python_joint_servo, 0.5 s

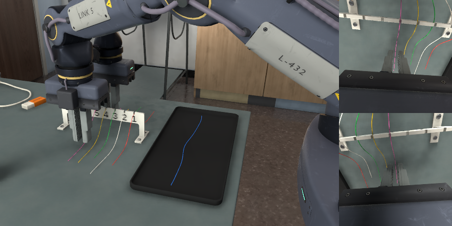R joints -10 62 9 56 -29 71 -63, 620 -77 876, 0 0 -100, 100 0 0, 11. L joints -11 63 10 55 -29 72 -62, 619 63 876, -1 0 -100, -100 0 1, 11. Torso joints 485. Base. Camera 287 592 1215, 24 -87 -43, -96 -28 2
right.servo_j([-0.172, 1.079, 0.163, 0.972, -0.514, 1.237, -1.105])
right.gripper.move(0.011)
left.servo_j([-0.190, 1.096, 0.171, 0.955, -0.514, 1.248, -1.088])
left.gripper.move(0.011)
torso.move(0.485)
base.move(0.000, 0.000, 0.000)

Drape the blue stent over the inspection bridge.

right.servo_j([-0.187, 0.840, 0.161, 1.367, -0.512, 1.108, -0.986])
left.servo_j([-0.198, 0.864, 0.189, 1.344, -0.525, 1.126, -0.958])
torso.move(0.486)
